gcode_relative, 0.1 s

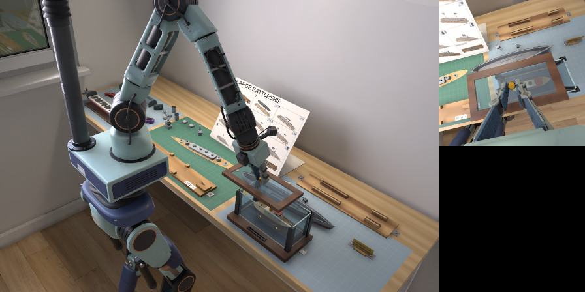R 303 -329 188, 43 0 -90, 0 -100 1, 19. Base. Camera -480 -919 936, 59 59 -55, 73 -68 4

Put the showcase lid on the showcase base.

G91 G1 X0.0 Y0.0 Z0.0 A0.0 B0.0 C0.0 S11.0
M100 (base) 0.0 -2.0 0.0
